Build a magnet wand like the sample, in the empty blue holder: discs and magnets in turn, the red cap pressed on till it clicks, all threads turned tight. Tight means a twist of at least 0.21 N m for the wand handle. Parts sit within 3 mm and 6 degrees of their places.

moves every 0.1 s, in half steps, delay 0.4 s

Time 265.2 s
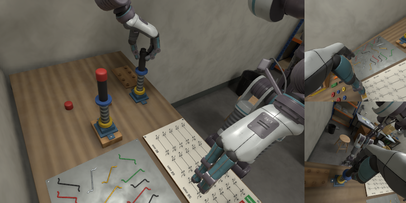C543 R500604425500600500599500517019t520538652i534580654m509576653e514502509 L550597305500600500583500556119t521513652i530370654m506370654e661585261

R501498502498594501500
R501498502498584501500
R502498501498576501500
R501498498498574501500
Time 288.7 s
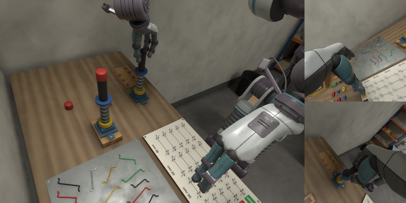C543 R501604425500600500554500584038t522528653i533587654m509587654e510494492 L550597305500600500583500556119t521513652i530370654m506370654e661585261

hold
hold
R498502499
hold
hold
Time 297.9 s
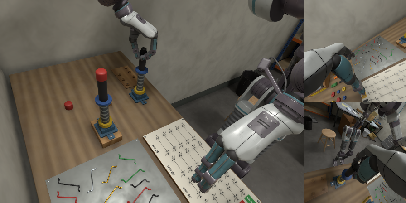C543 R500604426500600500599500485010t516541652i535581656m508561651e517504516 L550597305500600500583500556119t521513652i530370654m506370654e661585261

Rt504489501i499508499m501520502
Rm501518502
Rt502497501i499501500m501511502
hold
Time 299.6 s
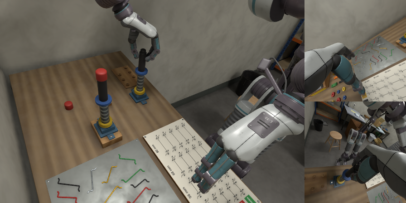C543 R500604425500600500600500496025t522535653i533582654m509580654e515503511 L550597305500600500583500556119t521513652i530370654m506370654e661585261

R499500502500546500500t502521494i499491498m499493496
R499500502500582500500t502520494i498490498m500492497
R500500506500600500500t503523493i498488497m500491497
R502500507499604502500t506525492i498487496m499490496
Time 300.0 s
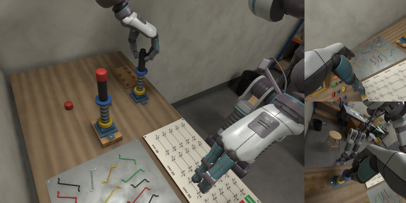C543 R500604425500600500600500495022t521536653i534580654m509576655e515503512 L550597305500600500583500556119t521513652i530370654m506370654e661585261

R501498504498598501500t510528490i497486495m499488494
R501498502498590501500t514528490i497486495m499486494
R501498498498566501500t515529490i496482494m500488495e556556571
R501498496498534501500t516527490i496480493m500492497
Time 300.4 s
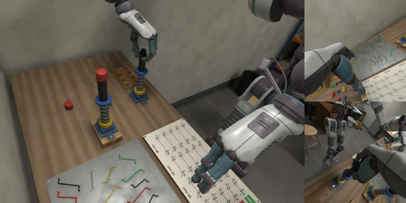C543 R500604425500600501581501441016t515540652i534578654m509575654e522507525 L550597305500600500583500556119t521513652i530370654m506370654e661585260

Rt513521493
Rt514521492i496478493
Rt514523491i496477492m500497499
hold
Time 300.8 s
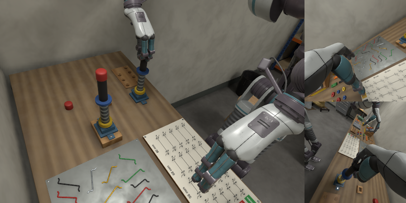C543 R500604426500600501540501409006t515546651i535581655m508564649e534518543 L550597305500600500583500556119t521513652i530370654m506370654e661585260

Rt511518494i496483495m500498499
R501498502500496500500t503506499i498494499m499500500
R501498502500488500500t499500500i499500500m500501500
R499500502500460500500t500499500i500500499m500501500
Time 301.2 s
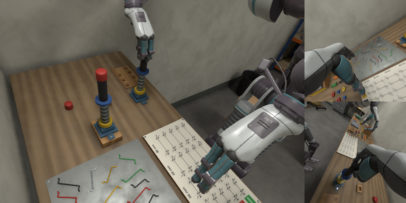C543 R500604425500600500536500407005t516546651i536581655m509563649e535520544 L550597305500600500583500556119t521513652i530370654m506370654e661585260

R500500500500428500500i500500499m500502500
R499500496500408500500t501500500i500501500m500502500
R500502494502400499500t501498499i500503500m500504500
R501502496502396499500t502491500i499506500m501511502
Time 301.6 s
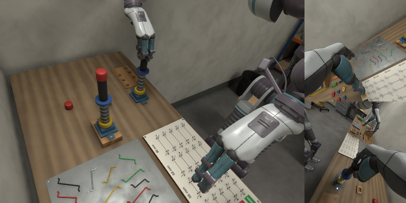C543 R500604426500600500543500410008t515545652i535582655m508563649e535519544 L550597305500600500583500556119t521513652i530370654m506370654e661585260

R502500499502396499500t504484501i499509499m501517504
R502500499502426501500t504487502i499506500m501517504
R502500499502466501500t503493501i499502500m500512503
R501500502i499498500
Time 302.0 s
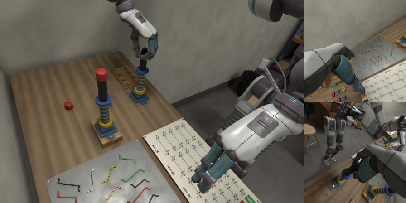C543 R500604426500600499590500456013t516543651i536585655m508567649e523508527 L550597305500600500583500556119t521513652i530370654m506370654e661585261

Ri499497500
Ri500497500
Rt501500501i500497500
hold
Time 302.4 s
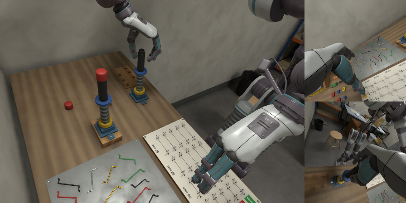C543 R500604425500600499600500497040t520529653i534592655m509586654e515502512 L550597305500600500583500556119t521513652i530370654m506370654e661585260

hold
hold
hold
hold
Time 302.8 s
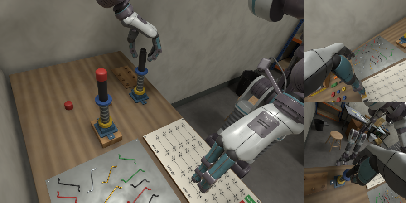C543 R500604426500600500600500497039t521528653i534588655m509587654e515502512 L550597305500600500583500556119t521513652i530370654m506370654e661585261

Rt500503500i500498500m500498500
R499500502t500506500i500495500m500495500
Ri500495500
R501500502500502500500t500505500i500495500m500495500
Rt500505500i500495500m500495500
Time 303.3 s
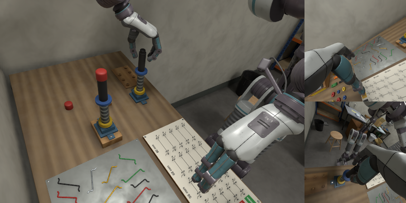C543 R500604426500600500600500497038t521529654i534587655m509587654e515502511 L550597305500600500583500556119t521513652i530370654m506370654e661585260

R500500500t500505500i500495500m500495500
Rt500501500i500495500m500495500
R501500498500502500500t500502499i500499500m500499500
R500500500500504500500t501515496i499495499m500495498
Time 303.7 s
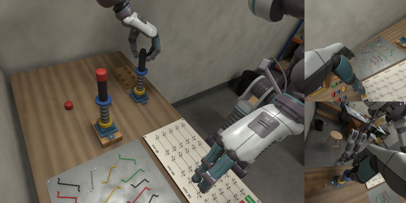C543 R500604426500600500600500496026t522535654i534581655m509581654e515502512 L550597305500600500583500556119t521513652i530370654m506370654e661585260

R500500500500512500500t502528491i498490496m499490495
R500500500500546500500t504534487i498485494m499485493
R499500502500582500500e538522578
R499498504498600499500m499483493
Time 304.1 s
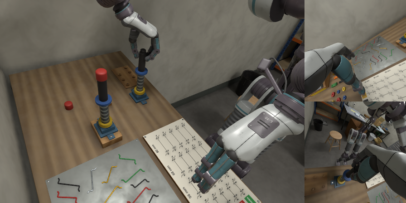C543 R500604426500600500600500495022t522536654i534577655m509578655e515502512 L550597305500600500583500556119t521513652i530370654m506370654e661585260

R499498504498604499500t509531488
R500498500498596501500t513531489i497488496m499481492
R500498500498588501500
R499498498498568501500t517531489i497490497m498480492
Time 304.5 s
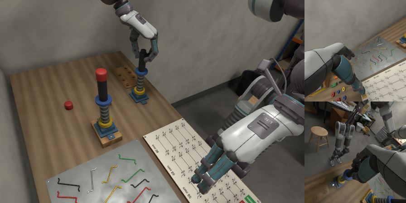C543 R500604426500600501594500465018t517540653i534576654m509580655e519505520 L549597305500600500583500556119t521513652i530370654m506370654e661585260

R499498498498538501500
R497498497t522531489i497493497m498478491
hold
Rt524532488m499478490
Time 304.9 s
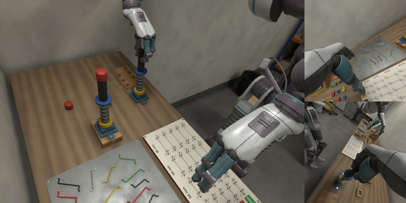C543 R500604426500600501551500414015t511541652i534571653m510581655e532515540 L550597306500600500583500556119t521513652i530370654m506370654e661585261

hold
R498498499500500500500t514518495i499495498m499487495
R498498499500498500500t501502500i500499500m499499500
R498498499502480501500t499500500i499500500m499500500
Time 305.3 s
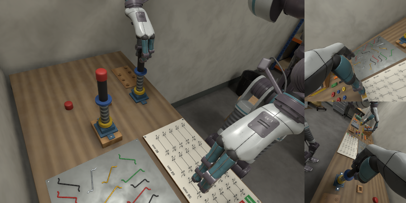C543 R500604426500600499537499407015t510541651i534572653m510581655e536520545 L550597305500600500583500556119t521513652i530370654m506370654e661585260

R500498500502450501500t500499500i500501500m500501500
R501500498500424500500
R499500496500408500500t501500499i500500499m500501499
R501502496502400501500t500497499i500504499m500504499
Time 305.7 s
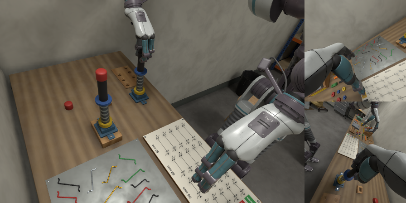C543 R500604426500600499540499408018t509539652i534573653m510582656e535520544 L550597305500600500583500556119t521513652i530370654m506370654e661585260

R503500497502396501500t506492500i500511500m499508499
R502500499502402499500t509490501i500512501m500506500
R502500499502436499500t508494502i500508502m500502500
R502502501502474499500t505498501m500498500
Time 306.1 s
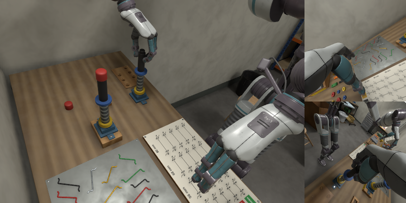C543 R500604426499600499583500444022t510537652i534574653m510584655e525509531 L550597305500600500583500556119t521513652i530370654m506370654e661585261

R501500502
Rt502501500m500498500
hold
hold
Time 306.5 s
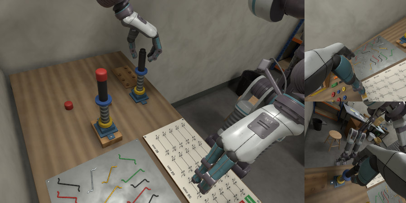C543 R500604426500600499600500495040t518528653i534586654m509590655e515502513 L550597305500600500583500556119t521513652i530370654m506370654e661585261

hold
hold
R499500498t500501500i500497500m500498500
R499500496t500504500i500494500m500495500
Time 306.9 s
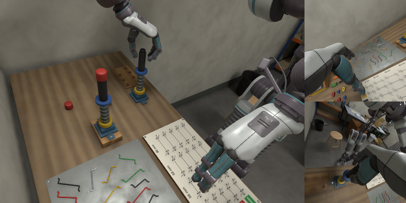C543 R500604426500600500600500497038t521529653i534587655m509587654e515502512 L550597306500600500583500556119t521513652i530370654m506370654e661585261

Rt500504500i500494500m500495500
R499500498500502500500t500504500i500494500m500495500
R500500500t500504500i500494500m500495500
Rt500504500i500494500m500495500
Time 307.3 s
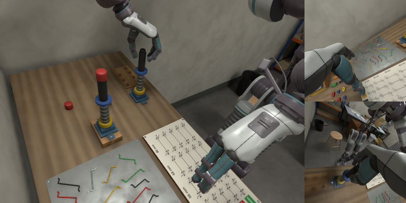C543 R500604425500600500600500497036t521529653i534585655m509586655e515502511 L550597305500600500583500556119t521513652i530370654m506370654e661585260

Rt500499500i499499500m500495500
R500500500500502500500m500495500
R500500500500504500500m500495500
R498500499500512500500m500495500
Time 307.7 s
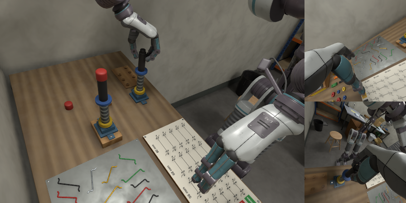C543 R500604425500600500600500496026t521533653i534578655m509580655e515502511 L550597305500600500583500556119t521513652i530370654m506370654e661585260

R498500499500536500500t501506499i500496499m500498499
R499500502500564500500t502514497i500492498m499496497e529516563
R501500504498578499500t502519495i499491497m499494496
R501500504498576499500t503520495i498490497m499492497
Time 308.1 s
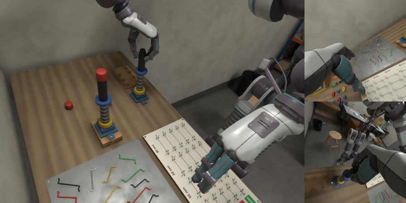C543 R500604425500600500600500495024t521532653i533578655m509574655e515502511 L550597305500600500583500556119t521513652i530370654m506370654e661585260

R499500502498548499500t506521494i497488496m499491496
Rt509524493i497486495m499490495
R501500498499504502500t510526492i497485495m500489495
Rt511529490i497483494m500488495
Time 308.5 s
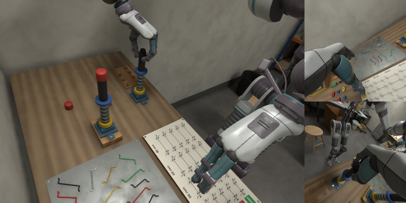C543 R500604425500600500587500451018t517536652i534576655m509572653e520505522 L550597305500600500583500556119t521513652i530370654m506370654e661585260

hold
R499500502500508500500t511529490
R499500502500540500500m499488494
R499500502500570500500
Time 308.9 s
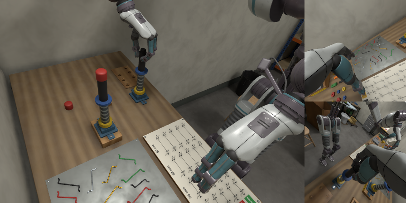C543 R500604425500600500579500439016t516537652i534576655m509571653e524508528 L550597305500600500583500556119t521513652i530370654m506370654e661585260

R501498502498558499500
R503498503498526499500t515528490i496482493m499490495
Ri495479492m500497499
Rt515525491m500500501
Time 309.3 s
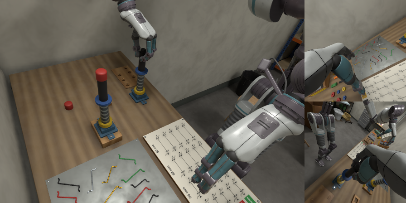C543 R500604425500600500567500426014t515539652i535576655m509569653e526510532 L549597305500600500583500556119t521513652i530370654m506370654e661585260

hold
hold
R499498502499502502500
R499500502501516502500t516525491i497477491m500501500
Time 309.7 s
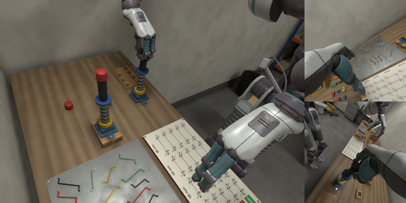C543 R500604426501600500553499415008t516542651i534578655m508562650e531515539 L550597305500600500583500556119t521513652i530370654m506370654e661585260

R499500504502542501500
R501500504500562500500
R501498502498550501500
R502498501499524502500t519524491i493477490
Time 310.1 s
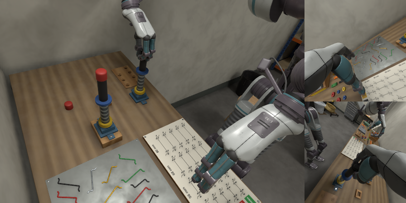C543 R500604425500600499552499415008t516541651i534578655m508562650e531515539 L550597305500600500583500556119t521513652i530370654m506370654e661585260

Rt506525491i495480494m499491497
hold
hold
R507500504500500500500t503509496i499492497m500497498
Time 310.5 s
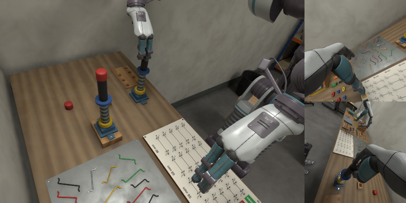C543 R500604426500600499522499402005t519545651i536576655m508564650e539526548 L550597306500600500583500556119t521513652i530370654m506370654e661585260

Rt501493502i500505500m501510502
Rt500478505i501511501m501520503
Rt500473505i501517501
R503502503500498500500t502474504i501516501m501515502
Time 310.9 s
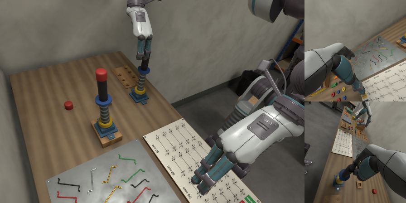C543 R499604425500600500520500402000t521555648i533567653m508562651e539526548 L549597305500600500583500556119t521513652i530370654m506370654e661585260

Rt503483501i500509501
R500500500500498500500t501496500
Rt500503500
R500500500502476501500t499505500
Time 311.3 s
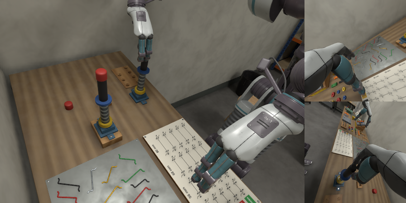C543 R500604425500600500520500402021t519537652i534578654m509579654e539527549 L549597305500600500583500556119t521513652i530370654m506370654e661585260

R500502500502448501500
R499500496500428500500
R500502494501416498500t500501500
R499500496501410498500
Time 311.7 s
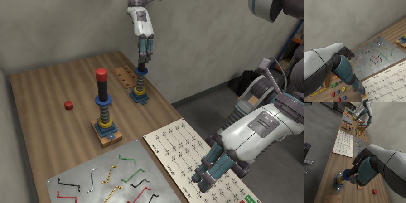C543 R500604426500600500523500403041t522526653i534587655m509587655e539527549 L550597305500600500583500556119t521513652i530370654m506370654e661585260

R501498496501408498500
R501500496501410498500
R501500496502410501500
R501500498502422501500
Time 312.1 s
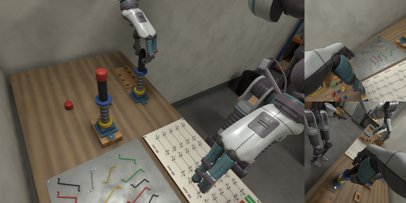C543 R500604426499600500570500428039t521528653i534587655m509587655e529512536 L550597305500600500583500556119t521513652i530370654m506370654e661585260

R501498498502456499500
R500500500502486499500
hold
hold
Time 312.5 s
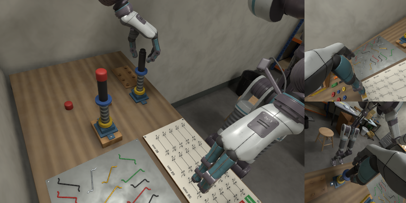C543 R500604425500600499597500477038t521528653i534587655m509587655e517504517 L550597305500600500583500556119t521513652i530370654m506370654e661585260

hold
hold
hold
hold
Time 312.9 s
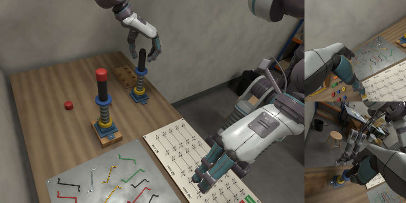C543 R500604425501600500600499497038t521528653i534587655m509587655e515502511 L550597305500600500583500556119t521513652i530370654m506370654e661585260

Rt500501500i500497500m500498500
R501500502t500505500i500494500m500495500
Rt500505500i500493500m500494500
Rt500505500i500493500m500494500
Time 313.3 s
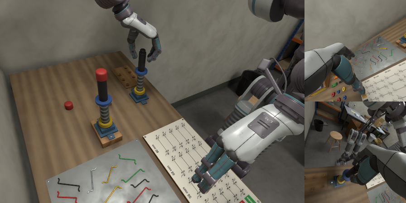C543 R500604425500600500600500497038t521528653i534587655m509587655e514502511 L550597305500600500583500556119t521513652i530370654m506370654e661585260

Rt500505500i500493500m500494500
R500500500499502502500t500505500i500493500m500494500
Rt500499500i500498500m500494500
R499500502500502500500t500502499i500496499m500499499
R500500500501504498500t501515496i499491497m499495497
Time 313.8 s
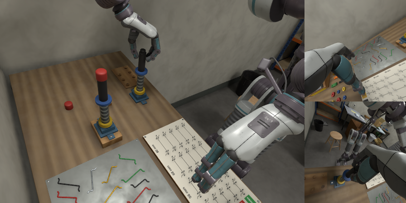C543 R500604425500600500600500497028t521533653i534581655m509582655e515502511 L550597305500600500583500556119t521513652i530370654m506370654e661585260

R500500500500510500500t502526493i498488496m499491496
R498500499500536500500t503527492i497487495m499490496
R499500502500564500500i497486495
R501500504500578500500t505527491i497485495m499488495
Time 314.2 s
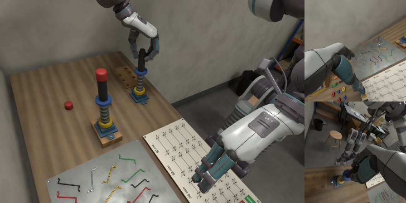C543 R500604426500600500600500496023t521533654i534576655m509575655e515502512 L550597305500600500583500556119t521513652i530370654m506370654e661585260

R501498502498576499500t508530490i497485495m499486494
R500498500498550501500t512533489i497485495m499484493
Rt515533489
Rt518533488m499483492
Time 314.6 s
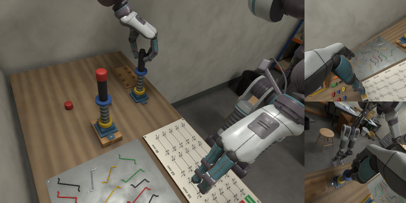C543 R500604425500600500597500478019t519536653i534575655m509575654e518504518 L550597305500600500583500556119t521513652i530370654m506370654e661585260

hold
hold
Rt519532488i496486494
Rt515524493i497489496m500487494
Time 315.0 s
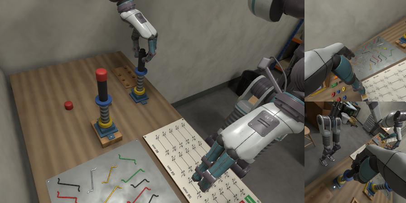C543 R500604426500600500580500440016t511538652i534571654m508577655e524509529 L550597306500600500583500556119t521513652i530370654m506370654e661585260

R498498499500498500500t505508499i499496499m500495499
R499498498500490500500t500499500i500500501m499500500e493488488
R501498498500464500500i500501500m500501500e478478462
R501500498499438502500t500500499
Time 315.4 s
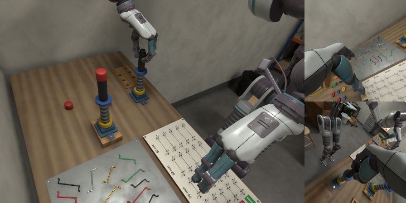C543 R500604426500600500580500440015t512539652i535572655m508577655e524509529 L550597305500600500583500556119t521513652i530370654m506370654e661585260

R501502498500422500500t500500499i499500499m500501499
R499500498502424501500t500498499i499502499m500503499
R501500498502450501500t503495500i500508499m500506500
Rt507492501i500514499m501509500
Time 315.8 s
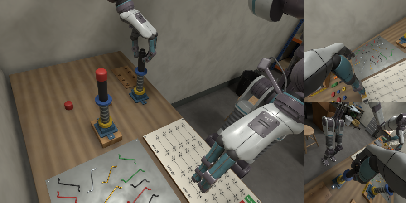C543 R500604426500600500587500450020t512536653i535574656m507578655e522507525 L550597306500600500583500556119t521513652i530370654m506370654e661585260

Rt507494501i499512500
Rt505498501i499505500m501503500
hold
Rt502501500
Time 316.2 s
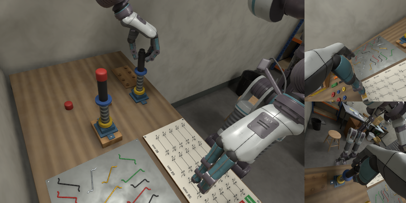C543 R500604425500600499600500496026t513533652i535577654m508581654e515502512 L550597305500600500583500556119t521513652i530370654m506370654e661585260

Rt501501500
hold
hold
Rt501501500m500498500
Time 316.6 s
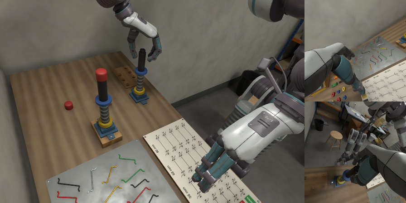C543 R500604426500600500600500497040t520528653i534588654m509588654e515502511 L550597306500600500583500556119t521513652i530370654m506370654e661585260

R499500502t501504500i500496500m500495500
Rm500495500
Rt500504500i500496500m500495500
R500500500500502500500t500503500i500496500m500495500
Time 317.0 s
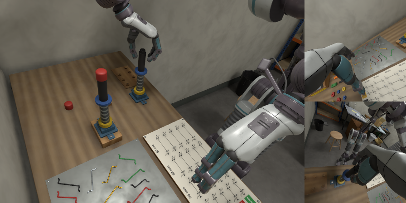C543 R500604425500600500600500497039t521529653i534588654m509587654e515502511 L550597305500600500583500556119t521513652i530370654m506370654e661585260

Rt500503500m500495500
Rt500503500i500496500m500495500
R500500500500502500500t500504500i500496500m500495500
R500500500500504500500t500499500m501500500
